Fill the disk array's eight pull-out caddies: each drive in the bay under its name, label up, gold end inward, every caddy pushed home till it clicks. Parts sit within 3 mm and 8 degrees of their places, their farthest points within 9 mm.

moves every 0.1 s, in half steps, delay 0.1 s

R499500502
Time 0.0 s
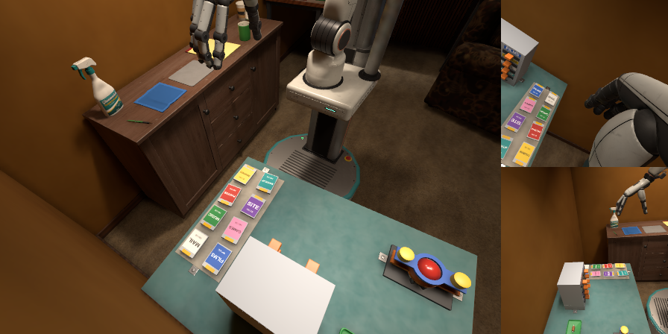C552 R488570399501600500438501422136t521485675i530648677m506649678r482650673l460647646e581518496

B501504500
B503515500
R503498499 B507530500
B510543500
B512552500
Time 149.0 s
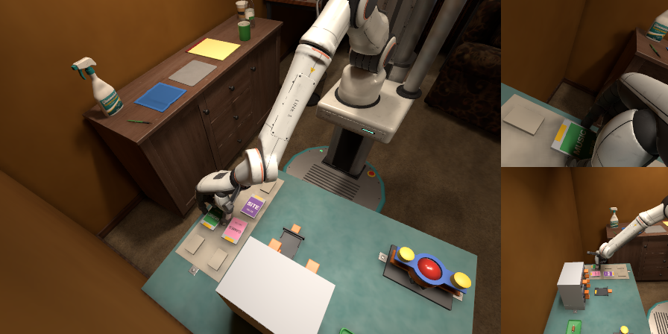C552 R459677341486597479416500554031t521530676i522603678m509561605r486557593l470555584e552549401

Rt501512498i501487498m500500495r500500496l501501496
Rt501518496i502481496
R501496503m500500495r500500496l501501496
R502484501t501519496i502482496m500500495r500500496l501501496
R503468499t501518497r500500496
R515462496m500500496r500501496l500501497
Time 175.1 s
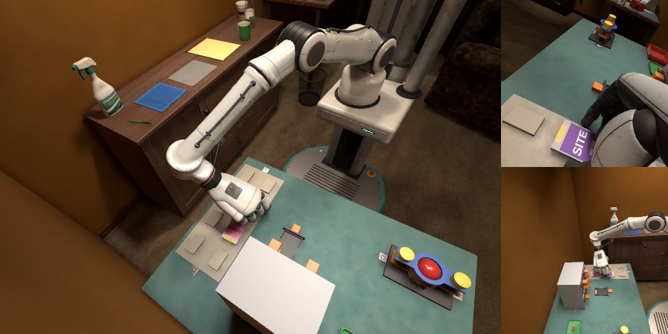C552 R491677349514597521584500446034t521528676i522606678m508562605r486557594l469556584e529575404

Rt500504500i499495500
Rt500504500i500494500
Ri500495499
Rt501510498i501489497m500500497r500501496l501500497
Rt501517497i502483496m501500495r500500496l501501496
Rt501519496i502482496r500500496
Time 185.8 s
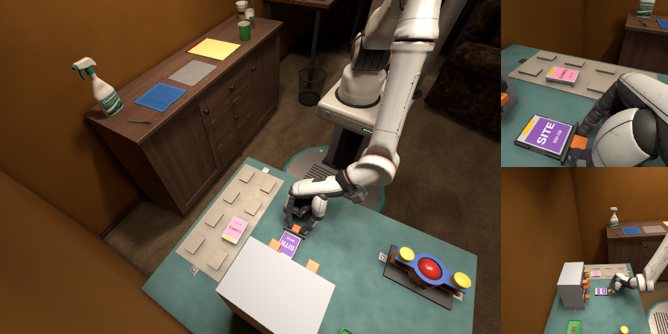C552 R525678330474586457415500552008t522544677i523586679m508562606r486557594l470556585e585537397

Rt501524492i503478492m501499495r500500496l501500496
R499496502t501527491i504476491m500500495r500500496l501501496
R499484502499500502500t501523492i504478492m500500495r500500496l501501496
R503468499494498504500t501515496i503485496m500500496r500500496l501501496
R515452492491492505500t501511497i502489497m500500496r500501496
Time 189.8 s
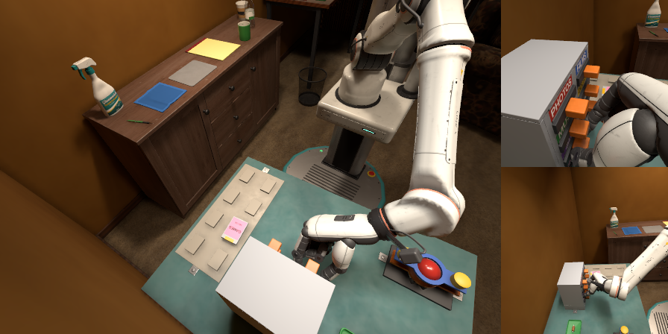C552 R524654287466581452418499557007t520546676i522586678m509564589r486561579l469559572e588546387

Rt500499500i500502500
Rt500499500i500502500
Rt500498500i499503500
Rt500495500i499507500m500499502r500499502l500499502
Rt502493500i499509500m500500503r500496504
Rt503493500i499509500m500498510r500497508l501497507
Rt504493500i500508501m500499506r500499506l501498505
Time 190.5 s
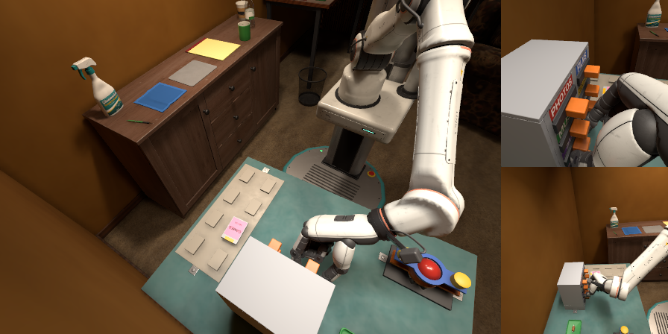C552 R524654287466581452418499557014t518542676i522590677m509563591r486559581l469558574e588546387

R499496502t505492501i500507501m500499510r500500504l501498508
R505496509t505492501m499500507r500500503
R511498519t506493501m499500507r500500503l501499505
R516504526501500498500t502503500i500496499r500500505
R517514529504498495500t500515497i502485497m500500498r500500501l501501499
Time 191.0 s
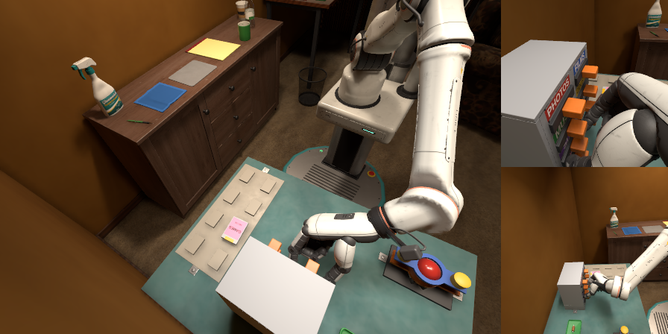C552 R525654289466580451417499556028t524532677i521601678m509561604r486557590l470555583e589544389

R509532518508498493500t500525495i503477495m500500495r500501496l501501496
R502544510511498492500t499499500i500501500m500501501r500500502l500500501
R498542504510498494500t498490502i498508502m500500503r500500503
R498528504507498495500t498486503r500500503l500500503
Rm500500502r500500502
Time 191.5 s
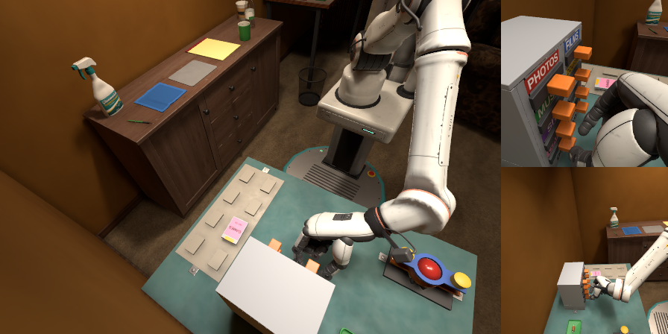C552 R527663292471586457416499555017t522539676i522594677m509562604r486557593l470555584e588547386

R500500504
hold
hold
R493498492500498500500
R486500482
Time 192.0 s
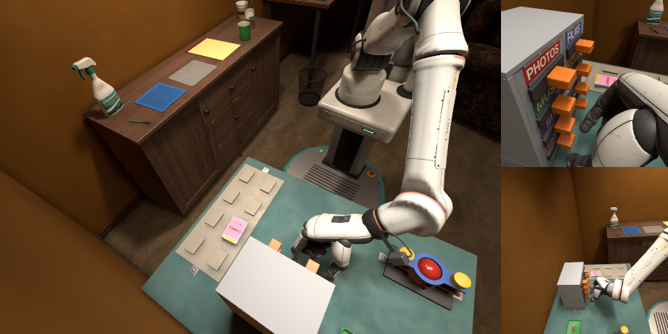C552 R527664293472586458416500554021t521536676i522596678m509562606r486557594l470556584e587548386

R484500479
R487498480
R492496489
hold
hold
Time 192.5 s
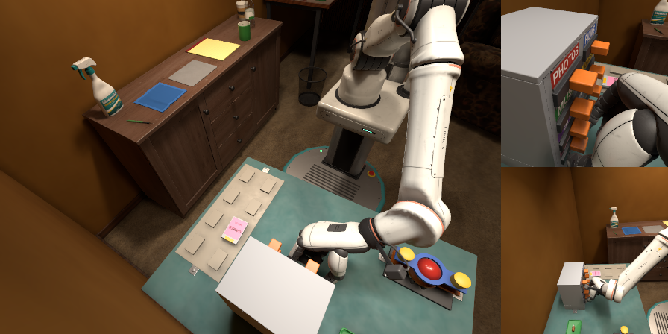C552 R524665288473587458416500554021t521536676i522596678m509562606r486557594l470556584e586551384

Rt500503500i499498500
Rt500506500i500496500
hold
Rt500504500i500495500
Rt500503500i500496500
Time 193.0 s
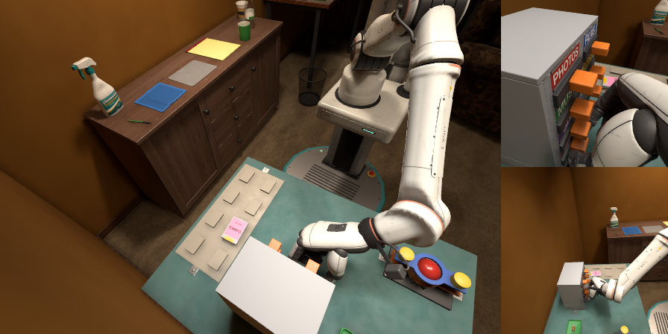C552 R524665288473586458416500554015t521541676i522593678m509562606r486557594l470556584e586551384

R499498502t500503500i501495500
Rt500503500i501495500m499500500
Rt500504500i501495500
Rt500499500i500499500
Rt502517495i502483494m501500498r500500498l500500498
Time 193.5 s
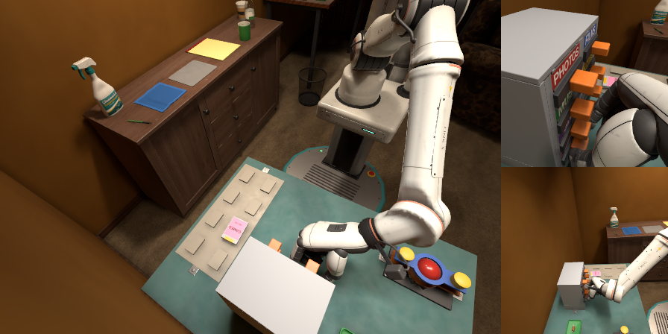C552 R524665288473586458416500554009t521544677i523587679m508562606r486557594l470556584e586551384

Rt504535486i505466485m501499495r500500496l501500496
Rt506548478i508455476r500500496
R501496503m500500495r500500496l501501496
R503490504i501456476m500500495r500500496l501501496
R513494524t505546479i506455477r500500496
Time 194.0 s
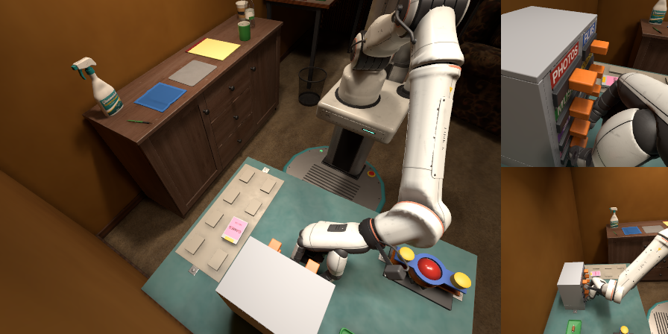C552 R524665288473587458416500554005t522547676i524585677m509561600r486557589l470557580e586551383

R528494547m500500496r499501496l500501497
R537496561m500500496r499501496l500501497
R544500573
R549502582m500500496r500501496l500501497
R546502583
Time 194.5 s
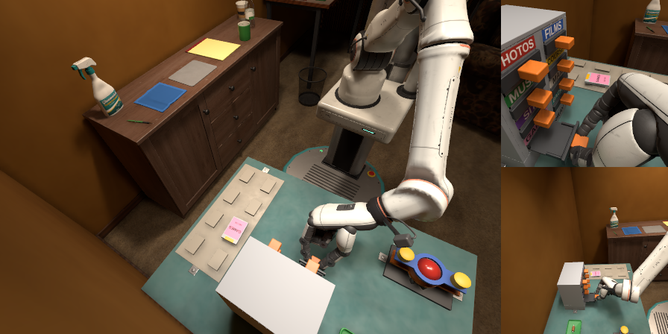C552 R533664302473586457416500554005t521547676i523585677m509561594r486558583l470558575e590542390

R536506576i508455476m500501497r500502497l500501498
R511514568
R480522559m500502498r499502499
R449530558
R433536559
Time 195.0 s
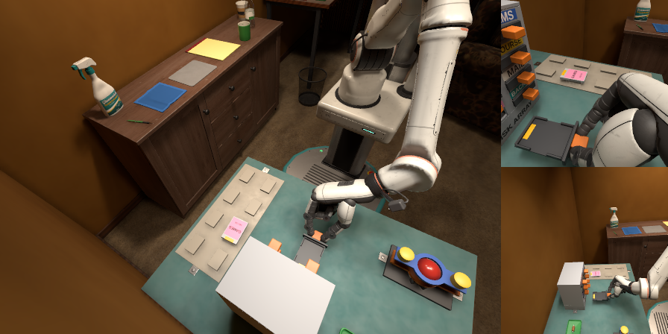C552 R536668320473586457416500554006t521547676i523585677m509563589r486560580l469559573e592535399

R440534549
R456530534
R477524520
R491520509
R498510504
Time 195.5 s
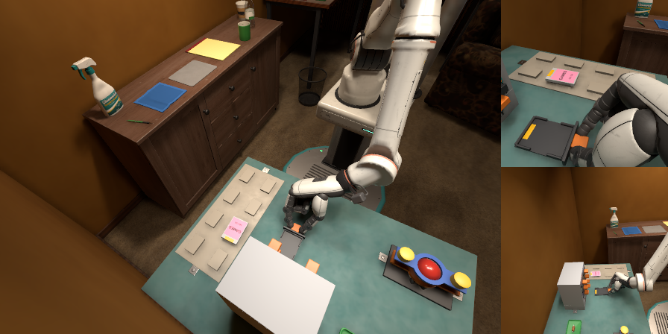C552 R524677330473586457416500553006t521547676i523585677m509564589r485560580l469559573e585536398

hold
hold
Rt504535486i505465484r500501499
Rt501512496i501487496
Rt500499500i499500500r500499500
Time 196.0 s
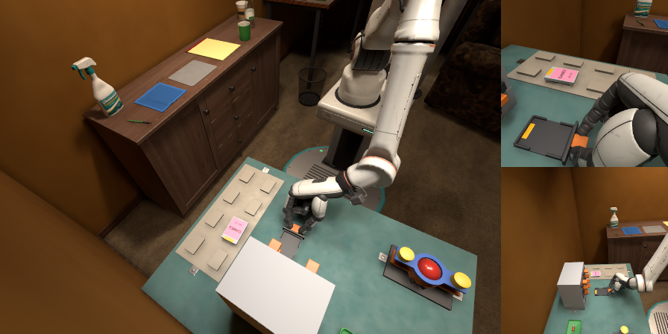C552 R524678330473586458416500554006t521547676i524585678m509564589r486560580l469559573e585537397

Rt500499500i499501500r500499500
Rt500499500i500502500
Rt500498500i500502500
Rt501494500i500505500m500499502r500500502l500499502
Rt501492500i499508499m500500503r500497504l500499504
Rt501493501i499505500m500499510r500498508l500498504
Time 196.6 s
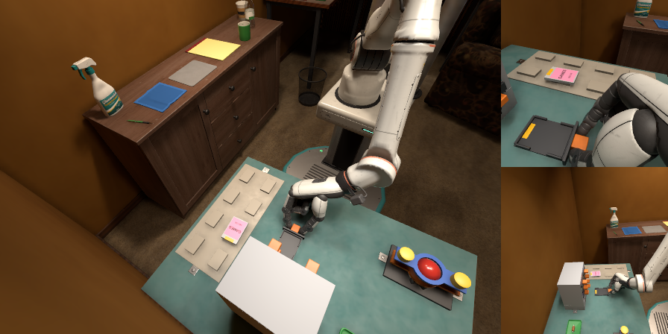C552 R524678330473586458416500554014t521542676i523591678m509563590r486559581l469559574e585537397

Rt500498500m500501510l501498508
R501496503t500496500i499504500m500499506r500500504l501498506
R501484503t499490500i499509500m500500503r500500503l500500504
R499470502t499486500i499513500m499500503r500500503l501500502
R492462503t500490500r500500503l501500502
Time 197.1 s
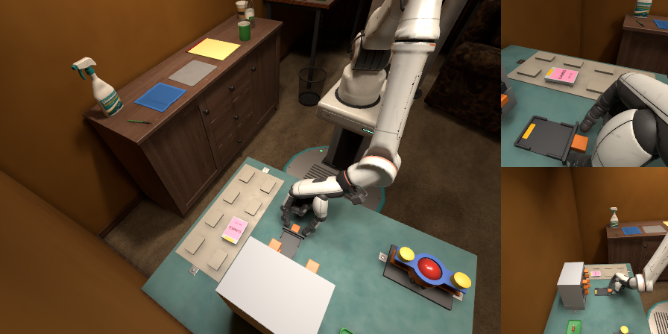C552 R524677330473586458416500554025t521534676i522599678m509562600r486557589l469556582e585537398

R480460504501498498500m500500503r500500503
R455472505m500500502r500500503l500499502
R428486505503498499500m500500502
R409494504505496498500m500499502
R400494504505496498500l501500500
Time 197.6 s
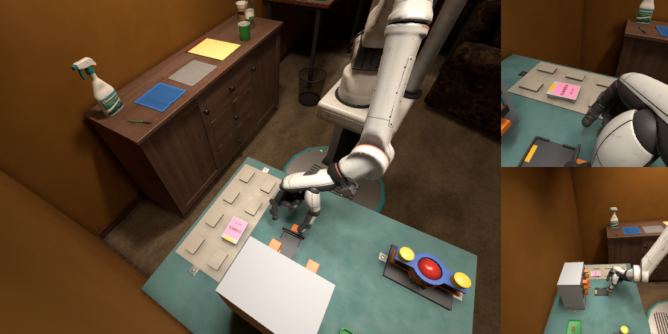C552 R513669330475588459415500552041t521524676i521609678m509563604r486557593l469555585e579534403

R396494507504496497500
R399494506503496499500
R402494505503496499500
R409496504504496500500
R431496504
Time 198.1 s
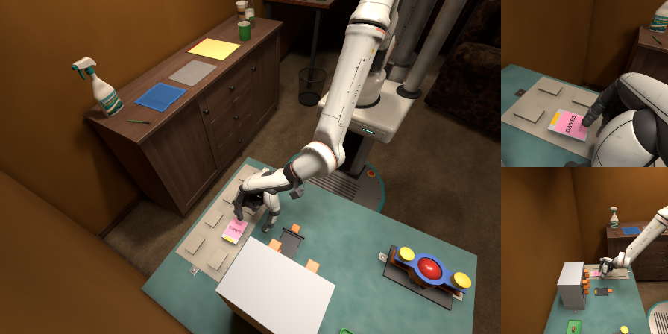C552 R488669331479590461413501549040t521524676i521609678m509562605r486557594l470555585e569537404

R456496503502500501500
R481496502
hold
hold
hold
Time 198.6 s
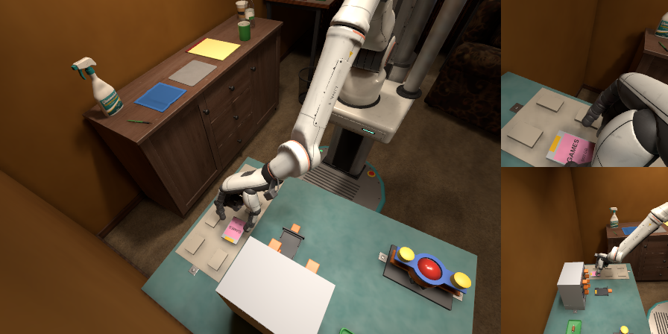C552 R478669332480591463412500548040t521524676i521609678m509562605r486557594l470555585e564539404

hold
hold
R502498501
hold
R502498501
hold
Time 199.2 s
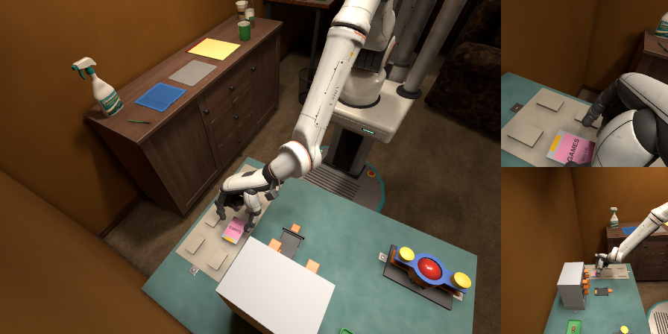C552 R478669332480591463412500548040t521524676i521609678m509562605r486557594l470555585e564539404

hold
R498506499
R497516496
R496528494
R497532492
R498530495
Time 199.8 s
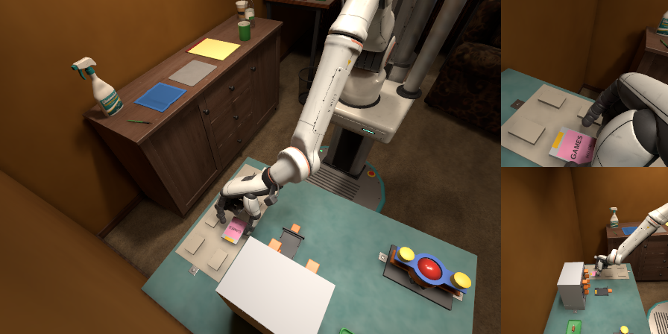C552 R477674330480591463412500548040t521524676i521609678m509562605r486557594l470555585e562543401

R500520500
R501508503
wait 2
Rt500503500i500497500
Rt500505500i500495500
Rt500505500i500495500
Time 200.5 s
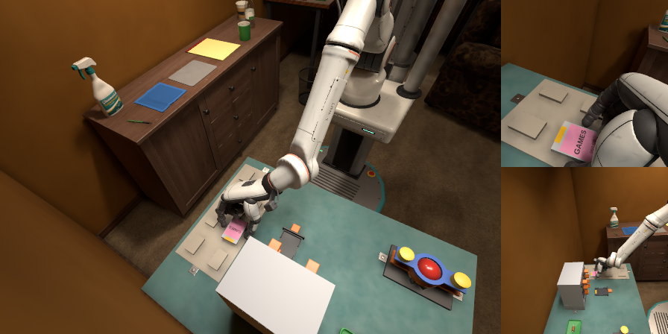C552 R477677330480591463412500548039t521525676i521608678m509562605r486557594l470555585e561544399

Rt500500501i500495500
Rt500497500i500495500
Ri500495500
Ri500495500
Ri500495500
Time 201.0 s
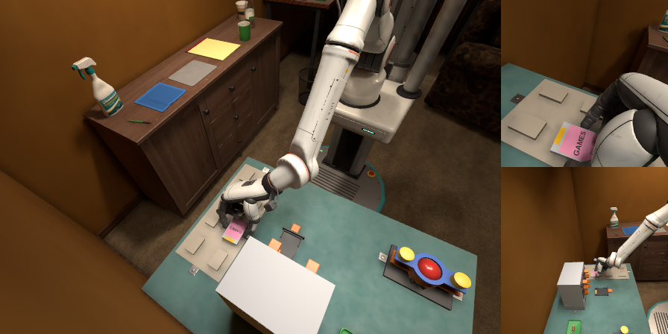C552 R477677330480591463412500548035t522525676i521601678m509561605r486557594l470555585e561544399

Ri500495500
Rt500501501i500499500
Rt500509499i500494498m500500499r500500499l500500499
Rt501516498i502487497m500500496r500500496l500500496
R499496502t501521496i502482495m500499495l501500496
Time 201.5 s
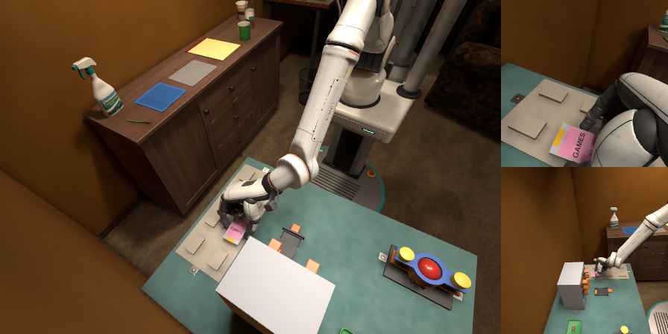C552 R477677330480591463412500548033t522525677i522597678m509561605r486557594l470555585e561544399

R499484502m500500495r500500496l501501496
R501468503t501521497i502483496m500500495r500500496l501501496
R518462500m500500495r500500496
R537468494m500500496r500501496l500501497
R565482485498502499500i502481495m500500496r500501496l500501497
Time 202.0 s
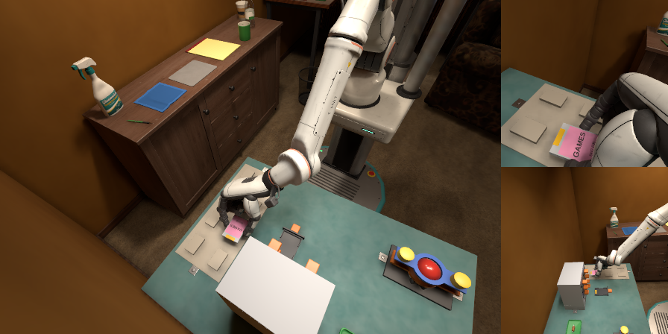C552 R480671329480591463412500548030t521527677i522597678m509561596r486557586l470557578e565540402

R588496481m500500496r500501496l500501497
R605502478500502500500m500500496r500501496l500501497
R609504478
R608504475501502498500m500502498r499502498l500501498
R600504478501502498500
